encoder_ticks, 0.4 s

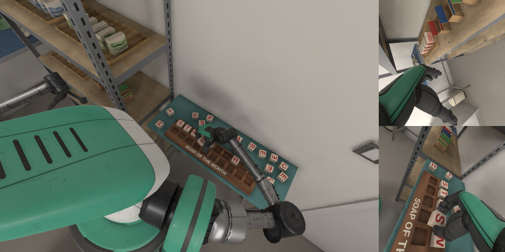R joints 40 67 -49 125 75 -55 -11, 396 -145 82, 2 1 -100, 50 86 2, 31, tips 15 22 125, 25 67 126, 7 68 125, -10 42 56, -22 42 51. L joints 72 116 -68 135 54 -89 23, 266 546 220, -43 57 -70, -90 -35 27, 96, tips 15 12 123, 21 -106 124, 4 -106 125, -13 -107 122, -28 -104 102. Torso joints 307. Base. Camera -17 -186 879, 50 14 -85, 35 -94 5
2505,2811,1489,3476,2904,1425,1921,31,15,22,125,25,67,126,7,68,125,-10,42,56,-22,42,51,2863,3365,1279,3581,2667,1031,2314,96,15,12,123,21,-106,124,4,-106,125,-13,-107,122,-28,-104,102,307,0,0,2048

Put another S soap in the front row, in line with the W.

2462,2886,1499,3462,3077,1443,1650,16,17,38,121,23,58,123,6,62,123,-11,43,55,-21,41,51,2863,3365,1279,3581,2666,1031,2314,96,15,12,123,21,-106,124,4,-106,125,-13,-107,122,-28,-104,102,307,0,0,2048
